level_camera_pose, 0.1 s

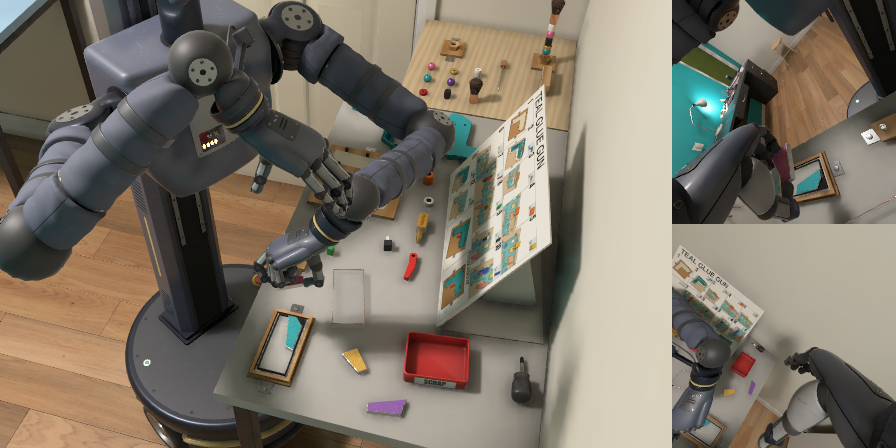R -46 666 695, 0 100 0, 98 -1 -18, 96, tips 15 -12 123, 21 106 124, 4 106 125, -13 107 122, -28 104 102. L -79 991 795, -5 97 -23, 100 4 -3, 27, tips 15 -18 107, 16 -76 107, 6 -44 69, -10 -42 61, -21 -40 55. Base. Camera 1099, 0 72 69, 100 0 0
R488666424500600500598499482096t500500500i500500500m500500500r500500500l500500500 L480748449495597477600504497027t500500500i500500500m500500500r500500500l500500500 B500500500

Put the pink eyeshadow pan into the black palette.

L475751434494596473599502486025t501499499i500502500m500500499
